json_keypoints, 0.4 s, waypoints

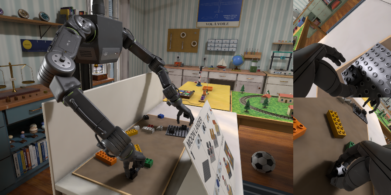R 416 -377 26, 0 0 -100, 26 97 0, 26, tips 13 18 104, 20 56 106, 4 56 105, -8 35 47, -18 35 43. L 544 99 55, 0 0 -100, -100 -6 0, 53, tips 13 -6 104, 20 -71 105, 5 -72 105, -8 -35 50, -18 -34 45. Base. Camera 643 -920 481, -30 91 -27, 95 32 3
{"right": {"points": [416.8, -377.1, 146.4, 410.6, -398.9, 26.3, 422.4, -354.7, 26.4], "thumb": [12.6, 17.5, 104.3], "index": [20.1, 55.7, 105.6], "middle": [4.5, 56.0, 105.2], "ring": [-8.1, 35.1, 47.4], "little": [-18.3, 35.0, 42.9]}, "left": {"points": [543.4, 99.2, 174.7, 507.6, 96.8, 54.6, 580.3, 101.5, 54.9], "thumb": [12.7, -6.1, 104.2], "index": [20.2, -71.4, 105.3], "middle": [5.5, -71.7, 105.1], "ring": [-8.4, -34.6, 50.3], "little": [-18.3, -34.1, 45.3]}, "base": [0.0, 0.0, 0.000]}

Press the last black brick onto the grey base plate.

{"right": {"points": [417.1, -377.2, 154.4, 412.8, -391.9, 34.4, 420.8, -362.1, 34.4], "thumb": [15.5, 47.0, 94.3], "index": [17.9, 40.7, 100.6], "middle": [4.2, 42.2, 99.4], "ring": [-8.2, 35.2, 47.2], "little": [-17.8, 34.2, 43.5]}, "left": {"points": [519.9, 104.1, 191.3, 480.2, 116.3, 72.4, 554.3, 99.1, 70.3], "thumb": [12.5, -4.7, 104.1], "index": [20.2, -73.2, 105.2], "middle": [5.4, -73.4, 105.2], "ring": [-8.4, -33.9, 54.4], "little": [-17.3, -32.1, 48.3]}, "base": [0.2, 0.0, 0.000]}
